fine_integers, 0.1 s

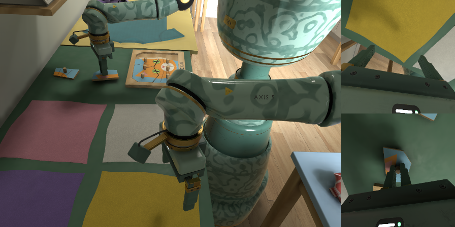R 501 -233 792, 0 0 -100, 14 -99 0, 12. L 438 351 863, -1 0 -100, 0 -100 0, 110. Base. Camera 581 631 1307, -30 -70 -65, -94 35 5
50066,-23285,79220,31309,2129,64,1182,43782,35122,86345,-31371,30,106,11000,0,0,0

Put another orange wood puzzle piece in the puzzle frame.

48244,-25151,80178,31332,2131,4,727,43760,35135,86378,-31367,29,93,11000,-3,-1,0
